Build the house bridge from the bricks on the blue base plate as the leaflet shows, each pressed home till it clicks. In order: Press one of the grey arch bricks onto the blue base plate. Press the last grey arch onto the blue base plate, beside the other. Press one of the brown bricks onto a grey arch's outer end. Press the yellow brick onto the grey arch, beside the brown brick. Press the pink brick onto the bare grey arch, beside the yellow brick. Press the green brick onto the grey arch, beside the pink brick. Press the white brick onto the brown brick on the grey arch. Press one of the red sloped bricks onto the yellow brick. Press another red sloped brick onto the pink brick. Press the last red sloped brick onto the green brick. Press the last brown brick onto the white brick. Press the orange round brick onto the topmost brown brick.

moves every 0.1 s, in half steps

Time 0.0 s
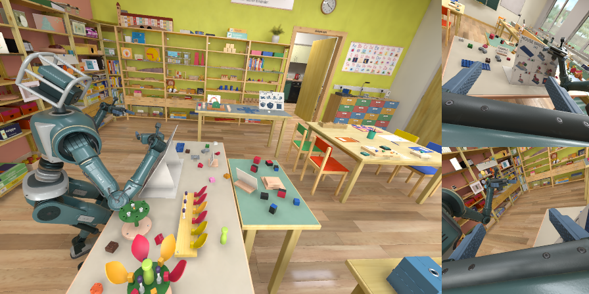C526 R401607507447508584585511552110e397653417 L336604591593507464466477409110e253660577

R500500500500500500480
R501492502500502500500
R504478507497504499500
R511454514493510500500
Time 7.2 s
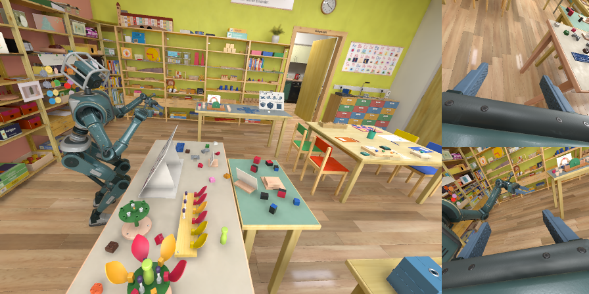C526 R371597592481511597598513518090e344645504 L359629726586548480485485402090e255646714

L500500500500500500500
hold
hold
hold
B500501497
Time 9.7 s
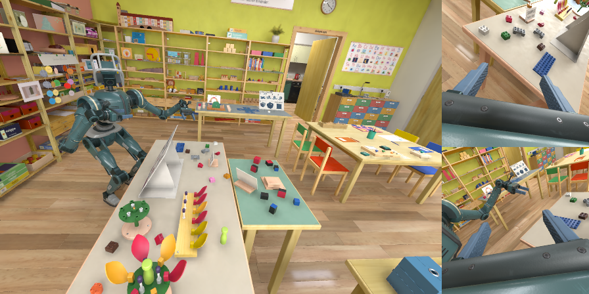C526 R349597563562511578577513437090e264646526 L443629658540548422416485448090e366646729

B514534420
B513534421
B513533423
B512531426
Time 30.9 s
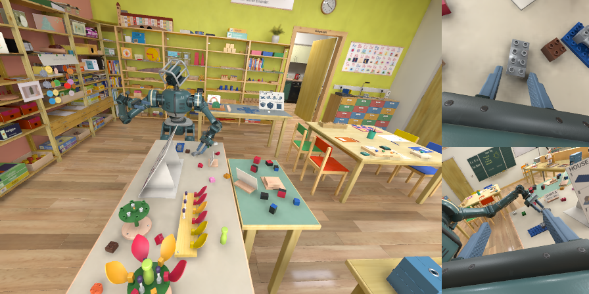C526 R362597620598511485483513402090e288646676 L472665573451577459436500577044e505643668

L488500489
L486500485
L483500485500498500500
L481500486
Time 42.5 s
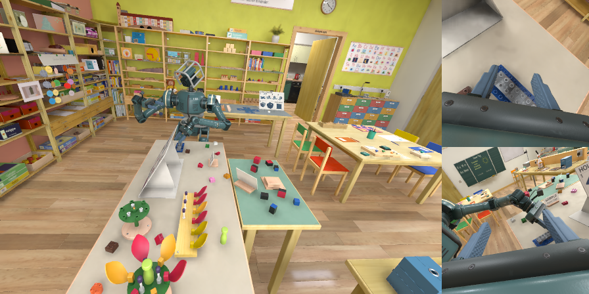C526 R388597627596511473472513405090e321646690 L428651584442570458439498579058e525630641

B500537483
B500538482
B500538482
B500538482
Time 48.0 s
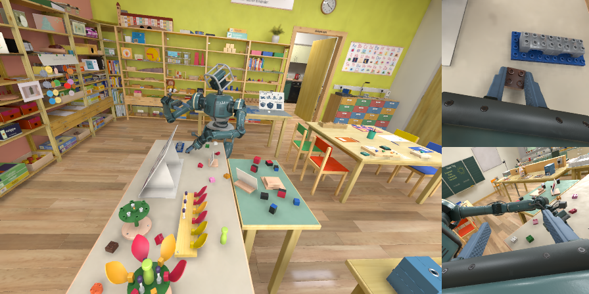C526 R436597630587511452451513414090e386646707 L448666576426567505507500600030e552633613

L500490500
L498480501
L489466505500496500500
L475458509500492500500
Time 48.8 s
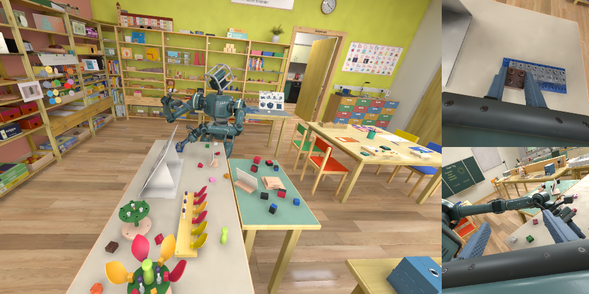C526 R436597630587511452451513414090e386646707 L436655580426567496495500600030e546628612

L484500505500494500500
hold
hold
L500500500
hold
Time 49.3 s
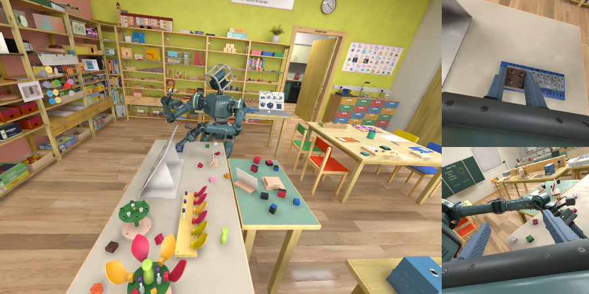C526 R436597630587511452451513414090e386646707 L434655581426567494493500600030e544628612

L496502500
L492504498
L484508498
L480510499
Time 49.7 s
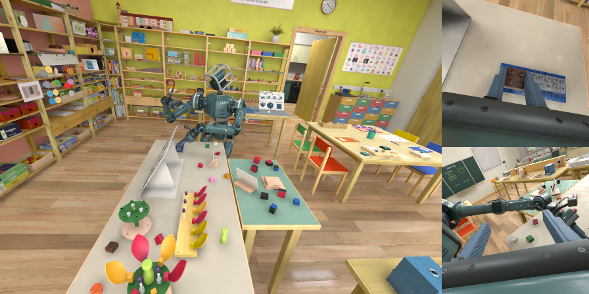C526 R436597630587511452451513414090e386646707 L432656581426567495493500600030e542628613

L483510499
L490506499
L494502499
hold
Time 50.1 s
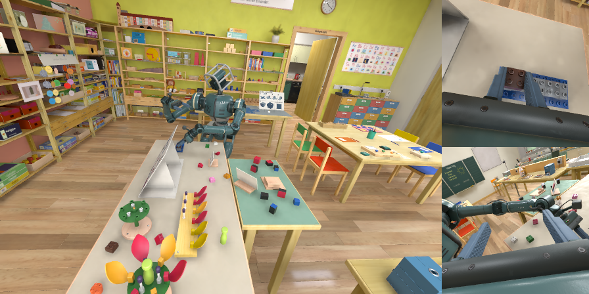C526 R436597630587511452451513414090e386646707 L430657581426567495493500600030e539628613

L500500500
hold
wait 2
L500502500
L500506500
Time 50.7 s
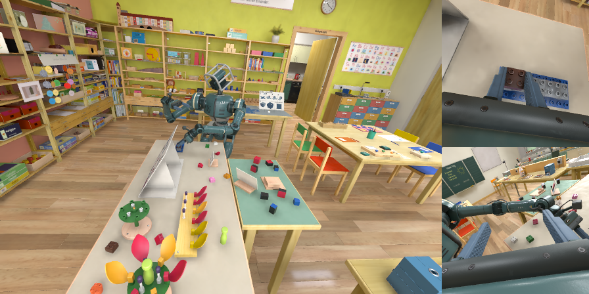C526 R436597630587511452451513414090e386646707 L430658580426567494493500600030e539628613

L498508501
L498514501
L501522502501500497500
L503536501501500494500
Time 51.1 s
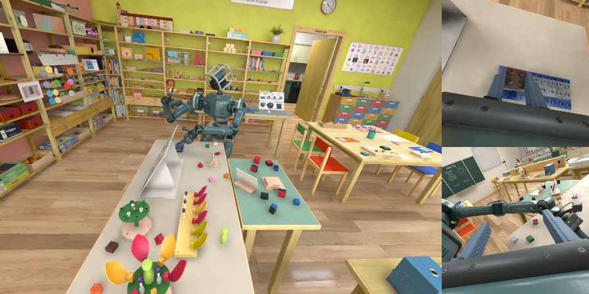C526 R436597630587511452451513414090e386645707 L429659581426567494492500600030e539629614

L503542501500500493500
L503546501
hold
L503546501502500492500
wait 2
L503532501501500494500
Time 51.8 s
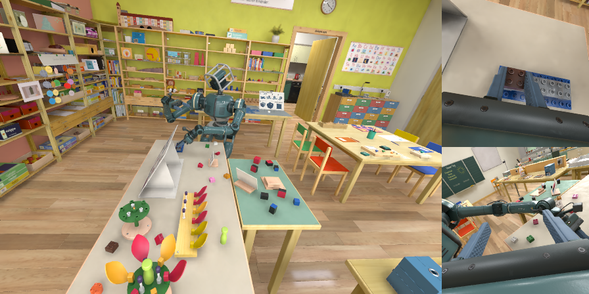C526 R437597630587511452451512414090e386646707 L429659581426567494493500600030e538629614

L503518501501500497500
L500510500
L500502500500500500514
L500502500500500500500
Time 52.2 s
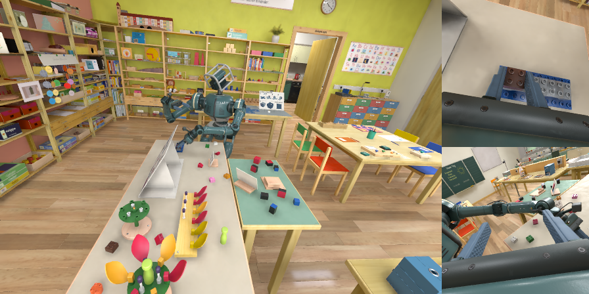C526 R436597630587511452451513414090e386646707 L429659581425566494493500600037e539629614

hold
hold
hold
hold
R489508490501504502468 L500490500500500500512
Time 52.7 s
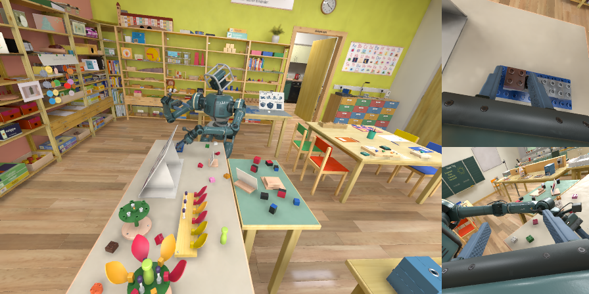C526 R436597630587511452451513414090e386645707 L429659581426567494493500600044e539629614

R475518480505508504500 L500480500
R452534467510514508500 L509466499500498500500
R431548456512522511500 L521454499500496500500
R419554452513526513500 L544452498500490500500
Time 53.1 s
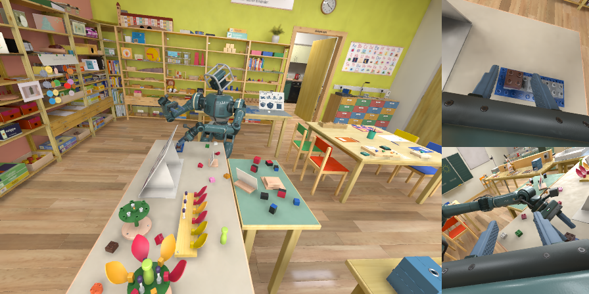C526 R426605623580520444441515421058e385643709 L432652580426567493491500600056e542626612

R414556455516526514500 L567456497500486500500
R412556459516526514500 L585460495500482500500
R411558462516526514500 L593462497500480500500
R409558466516526514500 L596462497500480500500
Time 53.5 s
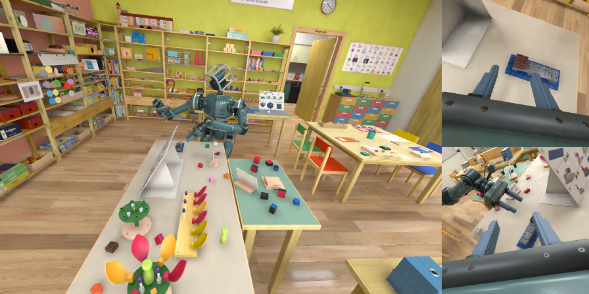C526 R407617614565535433425517436058e382639712 L449643580427566483478501597056e560624609

R410556468514524515500 L598462496502480499500
R412554471514524515500 L598464496502480499500
R419552474513524513500 L598464496500480500500
R439536482511518510500 L598464496501480502500
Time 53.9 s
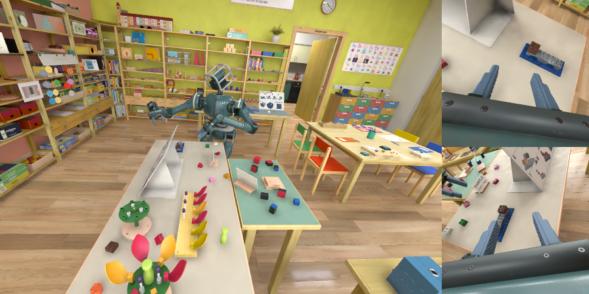C526 R387629608548548427413514452058e380635712 L471634580431566472463501593056e579621611

R462524489507510507500 L599464495502480499500
R482510495502506503500 L599464495502480499500
R494504499 L598464496500480500500
L598466496500480500500
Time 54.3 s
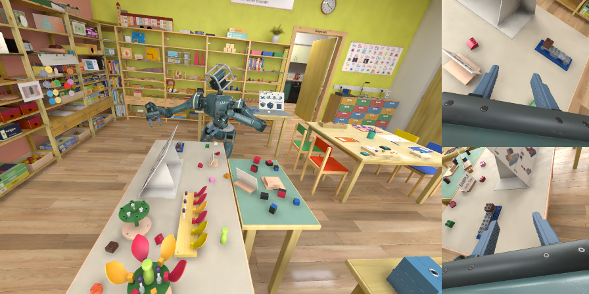C526 R382633606543552426411513457058e379635712 L493626579436566461449500586056e597617617

L598464496500480500500
L599464498500480500500
L600466500502478499500
L600466500502478499500
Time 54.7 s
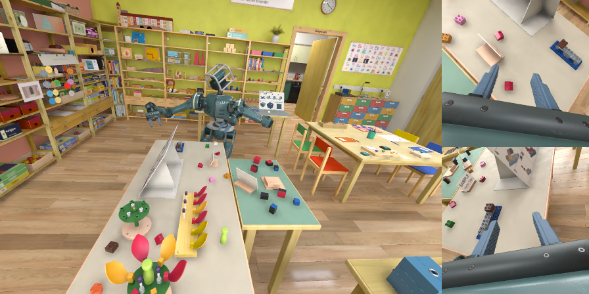C526 R382633606543552426411513457058e379635712 L515618579443566451435500576056e612611628

L600464500500480500500
L600464500500480500500
L598464501500480500500
L598464501500480500500
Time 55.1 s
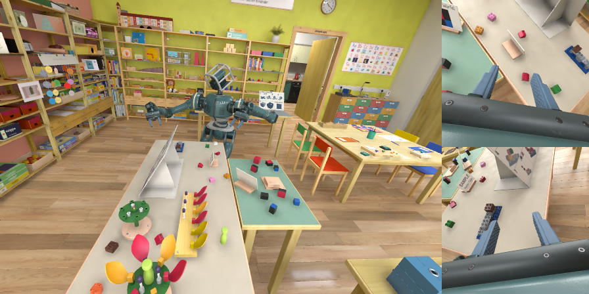C526 R382633606543552426411513457058e379635712 L538610579451566443424500565056e625604643

L599462503500480500500
L599462503500480500500
L599462503500478500500
L593462504500480500500
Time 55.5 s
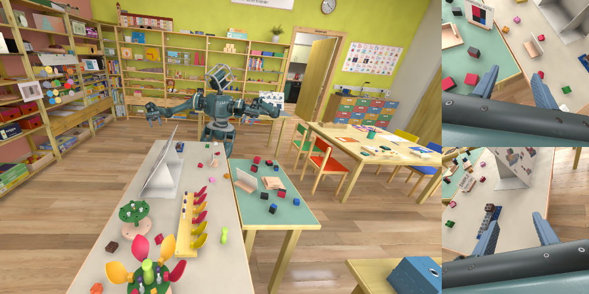C526 R382633606543552426411513457058e379635712 L560602580460566436415500552056e633597660

L587464506502482499500
L564474504502486499500e509496532
L540486500499492498500
L519494500499496498500
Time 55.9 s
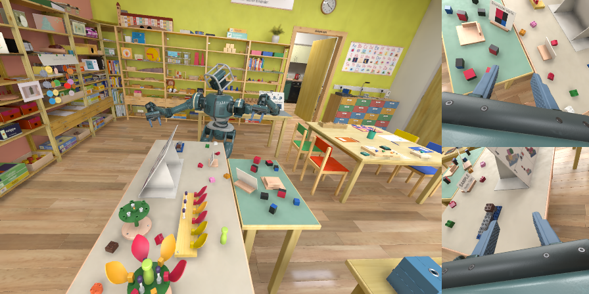C526 R382633606543552426411513457058e379635712 L574596581467566432410500543056e635595669

hold
hold
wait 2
B500501501
B498504509
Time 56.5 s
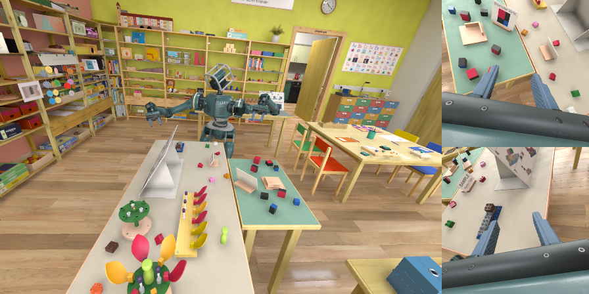C526 R382633606543552426411513457058e379635712 L575596581468566432410500543056e635595669

B494510523
B489516538
L503500501 B485522552
B483526561
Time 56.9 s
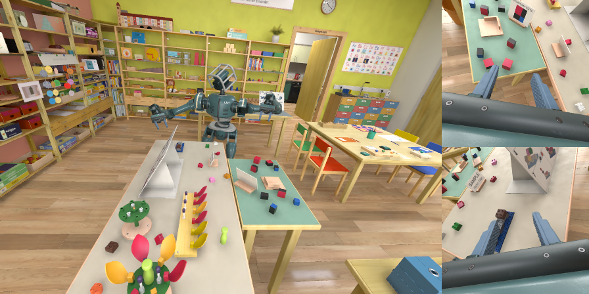C526 R402633595551552431416513448058e388635700 L596596592476566429405501532056e646595686

B482528567
B481528568
B482527565
B484523557
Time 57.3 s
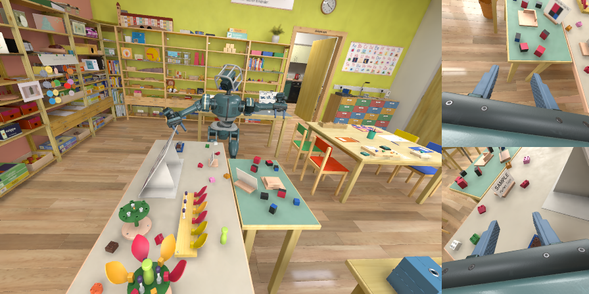C526 R442633581564552443428513431058e407635680 L633596618491566425401500512056e663595720

B487519546
B492513532
B496507516
hold
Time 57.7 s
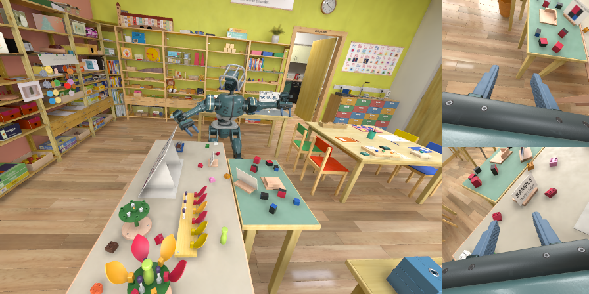C526 R464633577569552450436513424058e418635672 L650596634499566425400500502056e668595738

hold
hold
hold
hold
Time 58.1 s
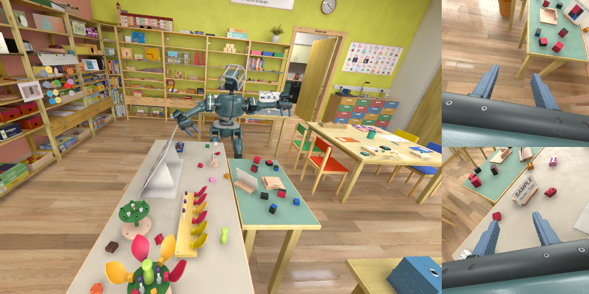C526 R463633577569552450436513424058e417635672 L649596633499566425400500502056e668595738

B501501501
B509504508
B521509521
B534516535
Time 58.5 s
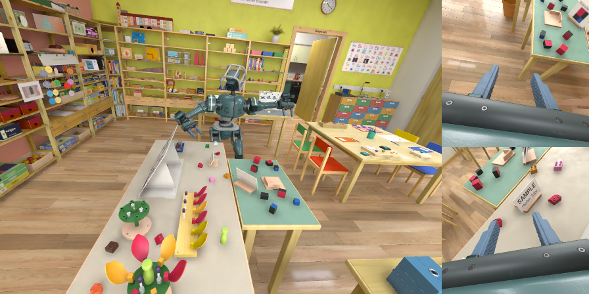C526 R472633569572552453439513422058e421635665 L656595633502566425400501498056e670595738

B544521545
B550524550
B551525551
B548524548
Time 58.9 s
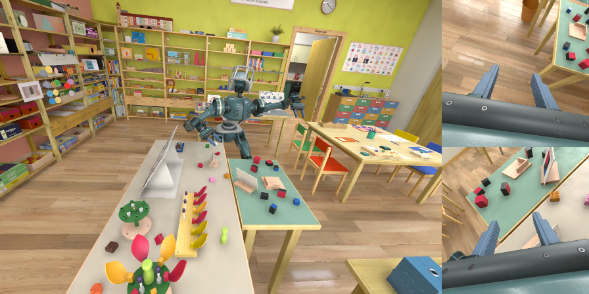C526 R506633544577552463450513414058e445635630 L680596632512566426401500484056e680595739

B540519540
B529514530
B516508517
hold
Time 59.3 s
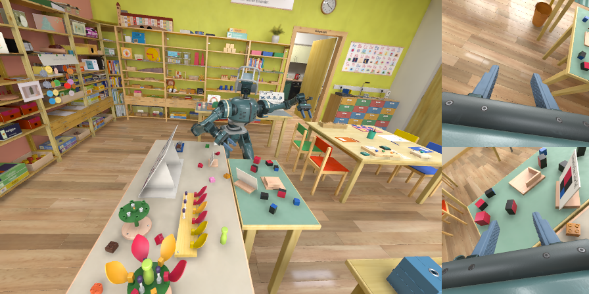C526 R534633529580552471459513410058e463635609 L698596634519566427403500475056e687595740

hold
hold
hold
hold
hold
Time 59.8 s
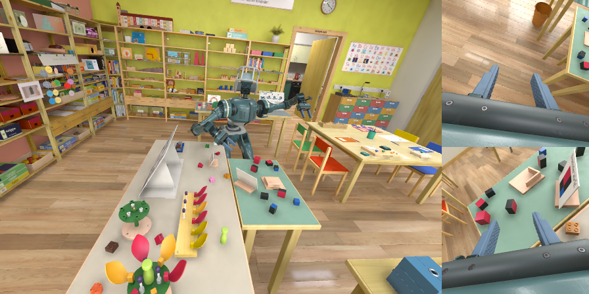C526 R532633530580552470459513410058e463635609 L697596634519566427403500475056e687595740

R498508489499504503500
R495518474502508506500
R490534454503514512500
R487548435504520517500
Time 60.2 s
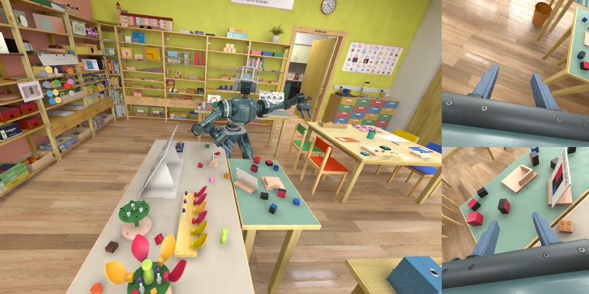C526 R531637524576556466453511413058e465634607 L697596634519566427403500475056e687595740

R483554423503524519500
R484554420501524521500
R484554420501524521500
R484550427503524519500
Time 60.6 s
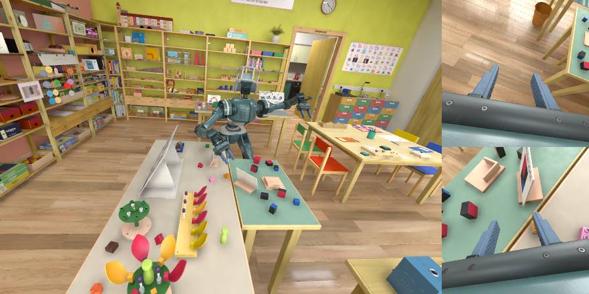C526 R528648509562566457439506421058e473633599 L697596634519566427403500475056e687595740

R487536447503518515500
R493522467501512509500
R496510483499506506500
hold
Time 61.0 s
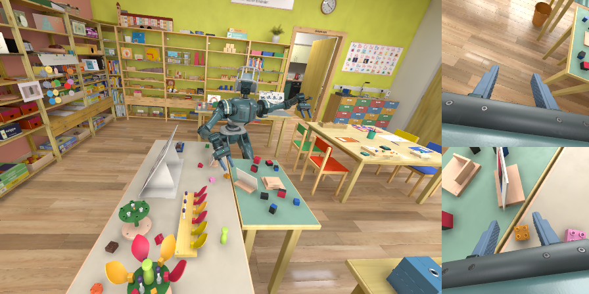C526 R525655499549572451430500429058e479632595 L697596634519566427403500475056e687595740

hold
R500502500
R498504501500500500492
R497518502502502499500
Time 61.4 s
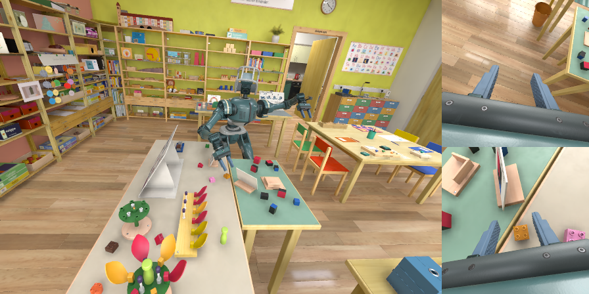C526 R525655499549572451430500429057e478632596 L697596634519566427403500475056e687595740

R492536503502504499489
R492554503500504500500
R492560503500504500500
R497548502
